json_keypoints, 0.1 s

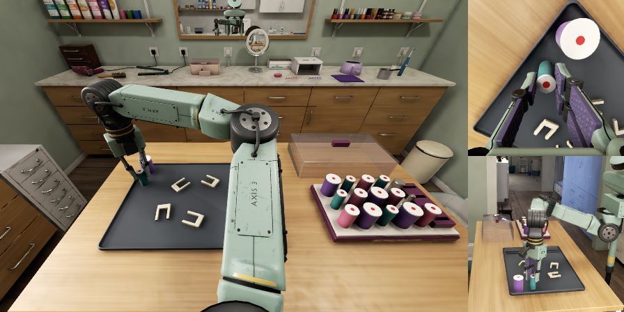R 666 310 64, 0 0 -100, 65 -76 0, 23. Base. Camera 242 1 473, 78 1 -63, 1 -100 0
{"arm": {"points": [666.3, 310.2, 183.6, 652.3, 326.1, 63.5, 680.5, 293.4, 63.6]}, "base": [0.0, 0.0, 0.000]}

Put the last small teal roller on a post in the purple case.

{"arm": {"points": [666.3, 310.1, 196.6, 655.5, 322.4, 76.5, 677.3, 297.1, 76.6]}, "base": [-0.1, 0.1, 0.000]}
